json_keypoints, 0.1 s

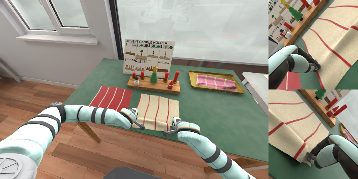R 436 -112 12, 0 1 -100, 100 1 0, 0, tips 12 37 102, 14 48 105, 4 48 104. L 437 117 14, 0 0 -100, -100 -1 0, 0, tips 12 -42 104, 18 -39 105, 5 -41 105. Base. Head 15 38. Camera 154 23 587, 66 20 -72, 26 -97 -4
{"right": {"points": [436.9, -113.1, 132.2, 426.5, -112.5, 12.3, 446.5, -112.3, 12.2], "thumb": [12.2, 36.8, 102.0], "index": [13.9, 47.8, 104.5], "middle": [3.6, 48.0, 104.3]}, "left": {"points": [436.8, 116.4, 134.5, 427.2, 116.5, 14.4, 447.2, 116.7, 14.5], "thumb": [12.1, -41.7, 103.7], "index": [18.4, -39.4, 104.5], "middle": [5.3, -40.6, 105.3]}, "base": [0.0, 0.0, 0.000], "head": [0.263, 0.662]}

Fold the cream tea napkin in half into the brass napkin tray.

{"right": {"points": [437.9, -113.9, 133.3, 427.4, -113.3, 13.3, 447.4, -113.2, 13.2], "thumb": [16.0, 55.7, 92.7], "index": [16.4, 32.2, 97.9], "middle": [4.3, 41.8, 101.1]}, "left": {"points": [436.0, 115.1, 140.9, 426.3, 115.2, 20.9, 446.8, 115.5, 20.9], "thumb": [12.9, -36.2, 104.2], "index": [18.2, -43.0, 105.0], "middle": [4.4, -44.6, 105.3]}, "base": [-0.1, 0.2, 0.000], "head": [0.265, 0.662]}
